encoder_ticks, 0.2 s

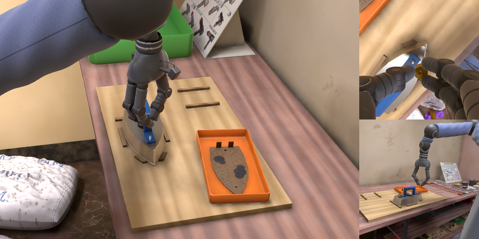R joints 133 40 -117 129 -72 26 -32, 586 -183 145, 0 0 -100, -89 -45 0, 8, tips 0 -17 176, 15 13 178, -15 14 178. Torso joints 551. Base. Camera 221 -1218 830, 33 78 -53, 93 -38 3
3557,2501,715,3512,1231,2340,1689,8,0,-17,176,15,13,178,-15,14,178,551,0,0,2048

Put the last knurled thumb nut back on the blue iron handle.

3550,2487,715,3505,1240,2337,1647,0,0,-9,173,15,8,176,-15,7,175,550,0,0,2048
